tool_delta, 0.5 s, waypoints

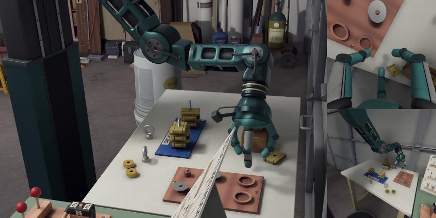R 191 587 981, 0 100 0, 33 0 94, 56, tips 0 -37 153, 32 18 152, -31 18 153. Base. Camera 647, -2 42 91, 100 5 0

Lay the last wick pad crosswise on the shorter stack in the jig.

R451582509499500430499t500500500i500501500m500500500 B500500500
